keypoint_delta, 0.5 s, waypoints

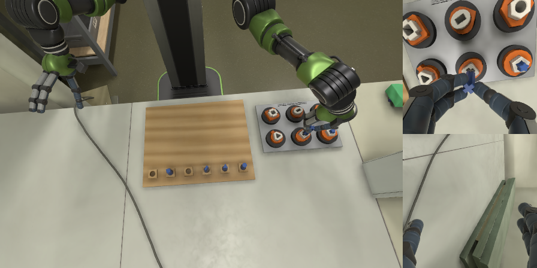R -435 487 282, -15 53 -84, -10 -85 -52, 126, tips 0 -75 146, 12 74 147, -12 74 147. L 336 628 253, -5 100 1, 98 6 -20, 6, tips 0 13 145, 12 -11 146, -12 -10 147. Base. Camera 742, -5 93 35, 100 6 0

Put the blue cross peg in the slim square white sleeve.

Ri500500500m500500500 L499509499493500505505501501t500492497i500505498m500507497 B500500500
